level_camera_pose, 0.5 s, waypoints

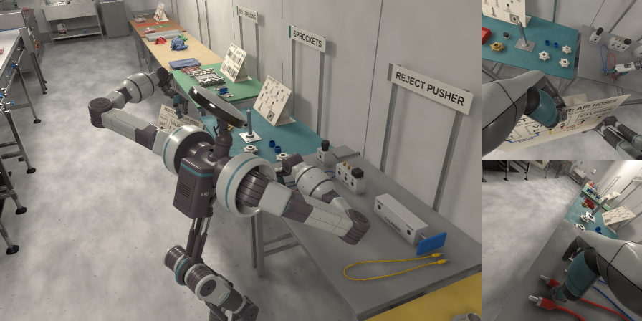R 132 1212 1708, 0 100 0, -38 0 93, 47, tips 22 12 153, 22 104 154, 9 54 93. L -388 878 1992, 7 71 -70, -64 -50 -58, 0, tips 20 -48 153, 27 -64 154, 6 -66 154. Base. Camera 1240, -3 51 86, 100 6 0
R533803677500600500462500593047t500500500i500500500m500500500 L403720748507571430436450442000t500500500i500500500m500500500 B500500500

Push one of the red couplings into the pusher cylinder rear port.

R533805677500600500462500593047t500501500m500500499 L403719748507571430436449442000t505468486i501521490m501511494
